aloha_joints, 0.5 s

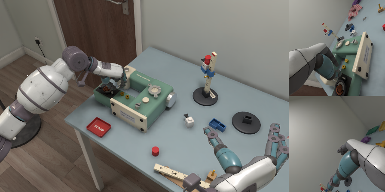R joints 100 37 -32 139 9 -103 126, 710 -155 450, 87 47 -15, 49 -86 13, 119, tips 21 -14 152, 30 130 154, 6 130 155. L joints 96 52 -36 81 77 -69 -32, 912 416 126, 25 5 -97, -71 69 -15, 6, tips 22 -39 154, 24 -76 155, 9 -54 93. Torso joints 268. Base. Camera 314 -179 931, 55 41 -72, 58 -82 -2
[1.675, 0.903, -0.621, 1.417, 1.351, -1.200, -0.556, 0.05, 0.022, -0.039, 0.154, 0.024, -0.076, 0.155, 0.009, -0.054, 0.093, 1.741, 0.647, -0.562, 2.422, 0.151, -1.798, 2.194, 1.00, 0.021, -0.014, 0.152, 0.030, 0.130, 0.154, 0.006, 0.130, 0.155, 0.268, 0.000, 0.000, 0.000]

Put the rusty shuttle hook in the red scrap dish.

[1.692, 0.885, -0.566, 1.262, 1.459, -1.272, -0.389, 0.04, 0.022, -0.041, 0.154, 0.023, -0.076, 0.155, 0.009, -0.054, 0.093, 1.741, 0.648, -0.561, 2.422, 0.151, -1.797, 2.194, 1.00, 0.021, -0.014, 0.152, 0.030, 0.130, 0.154, 0.006, 0.130, 0.155, 0.268, 0.000, 0.000, 0.000]
